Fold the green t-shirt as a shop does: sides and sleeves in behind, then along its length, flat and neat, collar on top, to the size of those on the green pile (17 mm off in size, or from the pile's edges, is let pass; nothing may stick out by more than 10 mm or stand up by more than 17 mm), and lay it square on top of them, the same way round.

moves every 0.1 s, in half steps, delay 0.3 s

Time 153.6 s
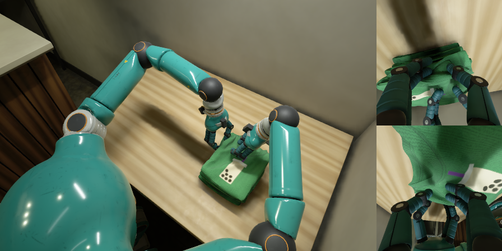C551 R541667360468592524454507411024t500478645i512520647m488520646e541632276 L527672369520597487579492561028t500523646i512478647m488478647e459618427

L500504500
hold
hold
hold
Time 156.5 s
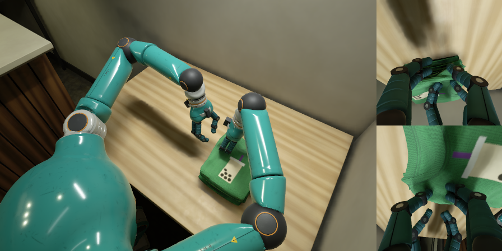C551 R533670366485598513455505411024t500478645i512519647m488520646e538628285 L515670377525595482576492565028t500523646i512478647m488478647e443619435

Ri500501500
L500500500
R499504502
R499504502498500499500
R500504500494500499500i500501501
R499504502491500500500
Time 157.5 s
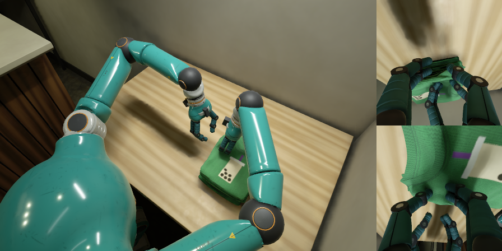C551 R532671366486599509456502410024t500478645i512519646m488520646e537627288 L514670377525595482576492565028t500523646i512478647m488478647e442619436

R501504498t500501500i500503502
R504504498
R505504496m500501501e501494498
R506504494i500504501
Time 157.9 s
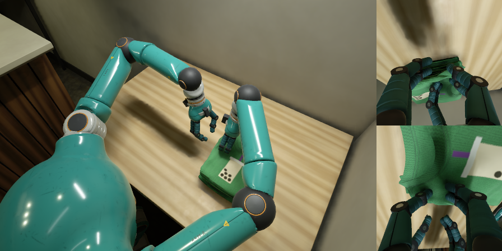C551 R532672366487599498456492410024t500478646i512519646m488519646e533626294 L514670377525595482576492565028t500523646i512478647m488478647e442619436

R507504492
R509506492
R508504493
R508504493m500501500
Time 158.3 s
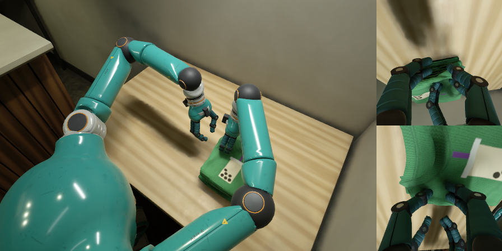C551 R533672366487599497456491410023t500479646i512519647m488520647e533625294 L514670377525595482576492565028t500523646i512478647m488478647e442619436

R508504493
R507504495
hold
hold
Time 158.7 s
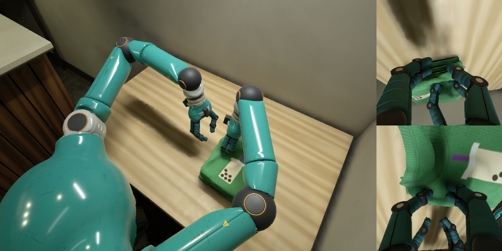C551 R534672365487599497456491410024t500479645i512520647m488520647e534626293 L514670377525595482576492565028t500523646i512478647m488478647e442619436

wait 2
R504500498i500501501
R504494498t500499500
R501488498i500501500
R501484498
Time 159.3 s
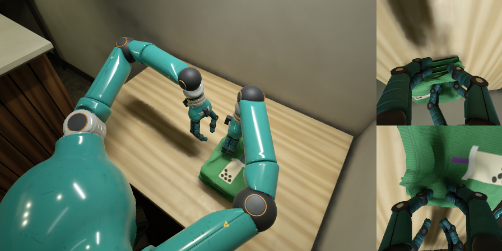C551 R535672364487599497456491410024t500479645i512521647m488520647e534626293 L514670377525595482576492565028t500523646i512478647m488478647e442619436

R502480497i500500499
R506476494503502499500i500499500m500499500
R509476489505504498500
R512478484506504497500i500499500
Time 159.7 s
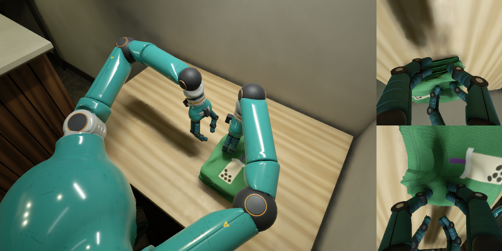C551 R535669364487599497456491410025t500478645i512522647m488520647e534625293 L514670377525595482576492565028t500523646i512478647m488478647e442619436

R513482482506502497500
R513484482508502498500
R513488482507504499500
R514492483504504500500
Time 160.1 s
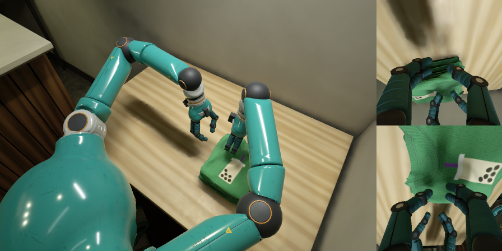C551 R537664361488599501454495411024t500478645i512521647m488520647e535623289 L514670377525595482576492565028t500523646i512478647m488478647e442619436

R514494483503502502500
R512496484504502500500e507494476
R511496485
R508498491502502501500
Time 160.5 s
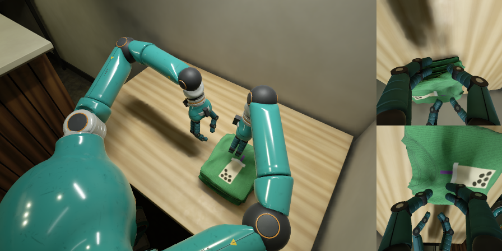C551 R540662358489599506452500412024t500478645i512520647m488520647e537622283 L514670377525595482576492565028t500523646i512478647m488478647e442619436

R505500496
hold
hold
hold
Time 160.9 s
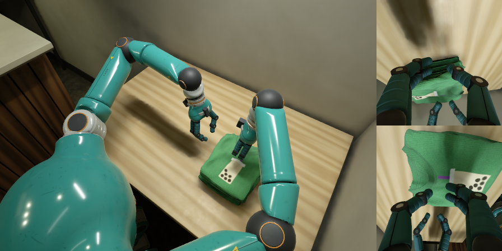C551 R542661355489599508451501413024t500478645i512520647m488520647e538621279 L514670377525595482576492565028t500523646i512478647m488478647e442619436

R505500496500502500500t500495500i500505500m500505500
R512500491498504499500
R520502486498506499500i500504500m500505500
R523502483498506499500t500499500
R525504480498508499500
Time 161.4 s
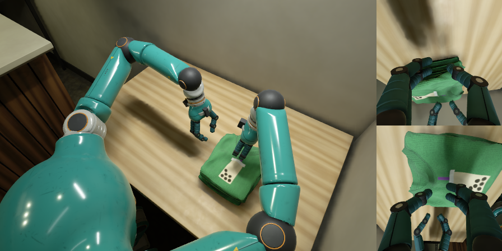C551 R543661354489599508450501413029t500476646i512522647m488522647e538621279 L514670377525595482576492565028t500523646i512478647m488478647e442619436

R527504481498508499500
R528506479498510499500
R528506479498510499500
R524506482498508499500
